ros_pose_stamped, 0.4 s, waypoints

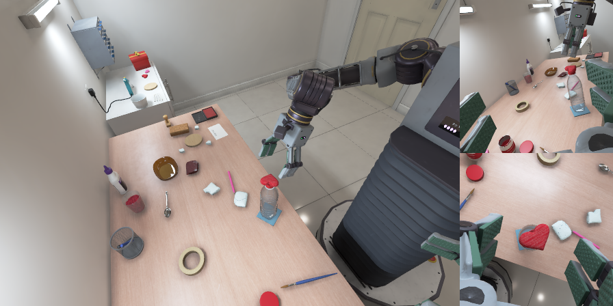R 566 -207 1054, 40 3 -92, 9 -100 1, 87. L 498 160 1102, 52 -85 -7, -85 -52 0, 112. Camera 812 146 1546, -20 -67 -72, -91 39 -10
right_pose: {position: {x: 0.5660, y: -0.2065, z: 1.0542}, orientation: {x: -0.978, y: -0.045, z: -0.206, w: 0.006}}
right_gripper: {position: 0.0873}
left_pose: {position: {x: 0.4975, y: 0.1601, z: 1.1016}, orientation: {x: 0.639, y: -0.357, z: 0.595, w: 0.332}}
left_gripper: {position: 0.1120}

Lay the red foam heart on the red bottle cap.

right_pose: {position: {x: 0.5231, y: -0.2115, z: 1.0986}, orientation: {x: -0.977, y: -0.044, z: -0.206, w: 0.010}}
left_pose: {position: {x: 0.4969, y: 0.1599, z: 1.1021}, orientation: {x: 0.638, y: -0.358, z: 0.596, w: 0.332}}
